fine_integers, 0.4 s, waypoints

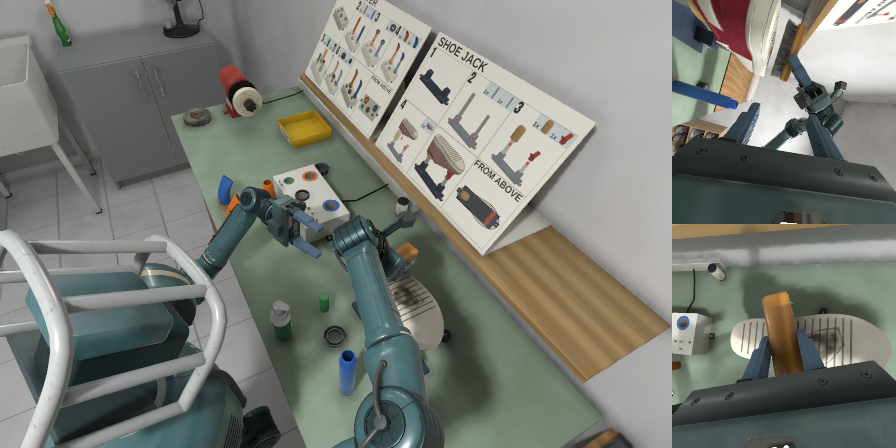R 531 109 1076, 55 16 -82, 27 -96 -1, 36. L 414 240 1073, 37 -93 4, 12 9 99, 65. Base. Camera 188 -309 1749, 31 62 -72, 90 -44 0
53100,10922,107588,-28881,-3882,-9012,3597,41358,23960,107319,14841,3969,1857,6512,0,0,0

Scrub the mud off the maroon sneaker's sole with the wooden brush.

53006,10470,105323,-28883,-3891,-9004,2603,41350,23960,107325,14832,3973,1845,6512,15,27,1
